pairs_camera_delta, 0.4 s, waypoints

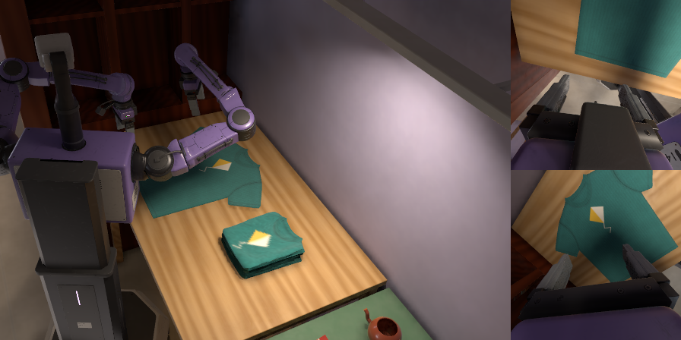R -214 -247 1904, 12 73 67, -9 68 -72, 94. L -483 -138 1899, -8 76 64, 52 58 -63, 94. Base. Camera 2119, 8 -76 -64

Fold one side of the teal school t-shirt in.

R: position x=+7 y=+1 z=+9 rotation rx=+0.1 ry=-0.8 rz=-0.6 | L: position x=+1 y=+2 z=+1 rotation rx=+0.0 ry=+0.0 rz=+0.1 | base forward=+0 left=+0 turn_left=-0.1
